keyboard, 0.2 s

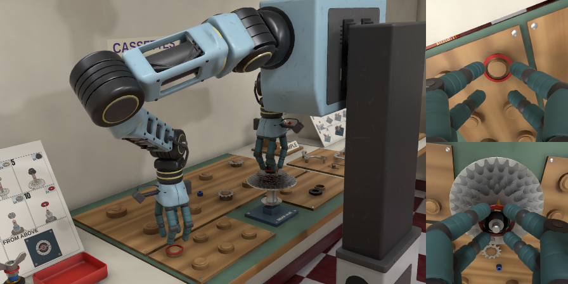R 146 383 1144, 0 100 1, -59 1 -81, 13, tips 19 -14 131, 19 15 131, -19 15 131, -19 -15 131. L -110 477 933, 0 100 0, -47 0 88, 25, tips 19 21 131, 19 -21 131, -19 -21 131, -19 21 131. Base. Camera 530, -1 27 96, 100 4 0

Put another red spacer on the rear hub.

R> d1 f1 x13
